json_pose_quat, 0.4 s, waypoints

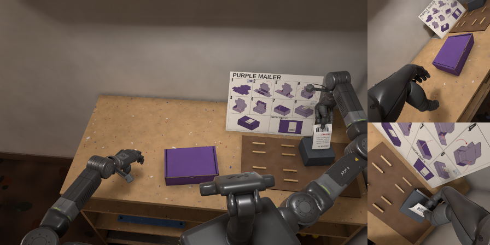R 342 -617 181, -63 24 -74, 69 -26 -68, 0, tips 15 40 123, 21 50 125, 4 51 124, -13 47 122, -27 49 109. L 477 187 174, 5 -7 -100, -60 80 -9, 66, tips 15 -7 125, 21 -87 125, 4 -87 126, -12 -88 122, -27 -89 109. Base. Camera -204 203 1241, 60 -21 -77, -39 -92 -5
{"right": {"position": [0.342, -0.617, 0.181], "rotation": [0.299, -0.768, -0.528, 0.205], "gripper": 0.000, "thumb": [0.015, 0.040, 0.123], "index": [0.021, 0.050, 0.125], "middle": [0.004, 0.051, 0.124], "ring": [-0.013, 0.047, 0.122], "little": [-0.027, 0.049, 0.109]}, "left": {"position": [0.477, 0.187, 0.174], "rotation": [0.013, -0.316, 0.948, -0.042], "gripper": 0.066, "thumb": [0.015, -0.007, 0.125], "index": [0.021, -0.087, 0.125], "middle": [0.004, -0.087, 0.126], "ring": [-0.012, -0.088, 0.122], "little": [-0.027, -0.089, 0.109]}, "base": [0.000, 0.000, 0.000]}

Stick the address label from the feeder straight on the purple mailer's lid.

{"right": {"position": [0.348, -0.618, 0.238], "rotation": [0.301, -0.767, -0.528, 0.206], "thumb": [0.016, 0.049, 0.119], "index": [0.020, 0.045, 0.123], "middle": [0.004, 0.050, 0.123]}, "left": {"rotation": [0.013, -0.316, 0.948, -0.043], "thumb": [0.015, -0.006, 0.125], "middle": [0.004, -0.088, 0.126], "ring": [-0.012, -0.087, 0.122]}}
